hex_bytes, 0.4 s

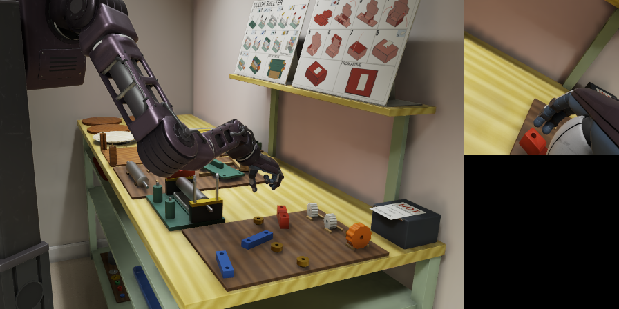R 94 383 1105, 2 96 27, 94 -11 32, 37, tips 12 15 105, 20 64 105, 5 64 105, -8 34 55, -18 33 49. Base. Camera 486, 1 26 97, 100 -3 0

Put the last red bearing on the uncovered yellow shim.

59B9859178218E9B9B8B9800800800800800800800800800800800800800800800800800800
